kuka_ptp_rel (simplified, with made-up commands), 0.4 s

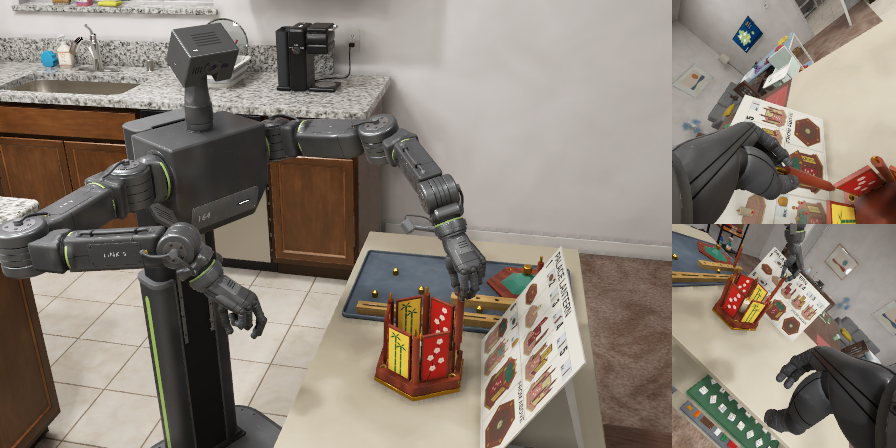R joints 90 73 -87 116 85 -56 10, 497 -251 231, 0 0 -100, 82 57 0, 34, tips 12 16 104, 20 62 106, 5 63 105, -8 34 56, -18 33 50. L joints 102 18 -110 53 95 -48 16, 724 117 240, 3 7 -100, -94 35 0, 7, tips 12 -27 105, 17 -48 105, 2 -47 106, -8 -34 56, -18 -33 50. Torso joints 770. Base. Camera 1419 -918 979, -64 64 -43, 71 70 -2

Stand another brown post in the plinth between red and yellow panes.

R: PTP_REL {A1 0.12, A2 0.02, A3 0.07, A4 0.03, A5 0.10, A6 -0.15, A7 0.01}
L: PTP_REL {A1 -3.19, A2 -0.54, A3 -2.19, A4 -0.41, A5 -1.22, A6 4.18, A7 1.44}
L: GRIP(0.0)
SET_torso({t1 -1.0})
